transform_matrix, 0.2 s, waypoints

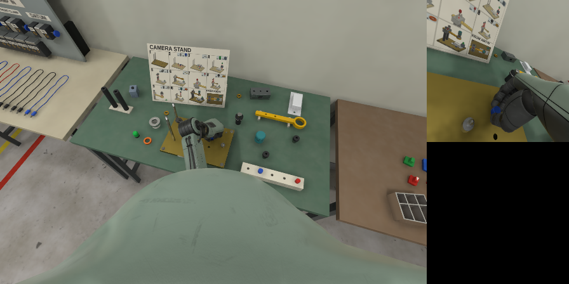R 596 -26 39, 0 -1 -100, 64 -77 1, 12, tips 18 40 149, 31 70 150, 8 72 150, -13 51 67. Base. Camera 96 -4 882, 49 -3 -87, -6 -100 0
matrix: 0.770 0.638 0.004 0.596 0.638 -0.770 -0.008 -0.026 -0.002 0.009 -1.000 0.039; gripper: 0.012; thumb: 0.018 0.040 0.149; index: 0.031 0.070 0.150; middle: 0.008 0.072 0.150; ring: -0.013 0.051 0.067
base: 0.000 0.000 0.000

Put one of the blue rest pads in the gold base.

matrix: 0.770 0.638 0.006 0.596 0.638 -0.770 -0.008 -0.026 -0.001 0.010 -1.000 0.034; gripper: 0.000; thumb: 0.020 0.054 0.145; index: 0.029 0.063 0.147; middle: 0.007 0.065 0.147; ring: -0.013 0.051 0.068
